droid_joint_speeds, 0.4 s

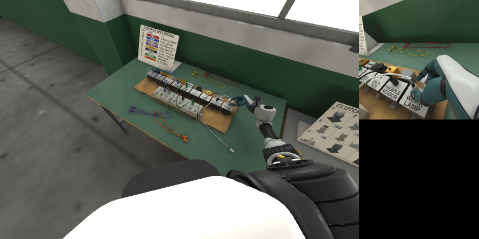R joints 11 41 42 -56 39 145, 513 -486 101, 48 65 -59, 83 -56 4, 13, tips 15 27 125, 15 67 126, 7 44 74, -10 40 66, -21 39 59. Torso joints 407. Base. Head -12 57. Camera 63 -21 735, 52 -11 -85, -21 -98 0

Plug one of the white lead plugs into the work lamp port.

[-0.01, 0.00, 0.04, -0.02, -0.02, 0.03, 0.93, 0.000, 0.015, 0.000, 0.003, -0.018, 0.000, 0.000, 0.000, 0.000, 0.000, 0.000, 0.000, 0.000, 0.000, 0.000, 0.001, 0.000, 0.000, 0.000, 0.00, 0.00]
